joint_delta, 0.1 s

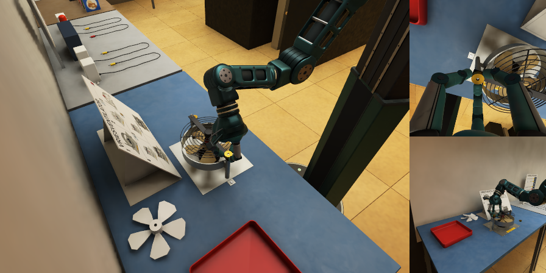R joints -23 27 79 41 -101 102, 469 239 134, 0 0 -100, 36 -93 0, 25, tips 0 -21 152, 17 10 153, -18 10 152. Torso joints 841. Base. Camera 546 717 717, -1 -69 -72, -100 5 -4

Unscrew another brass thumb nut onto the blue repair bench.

R488444592424643749508t500496500i505503500m497502499 B500500500
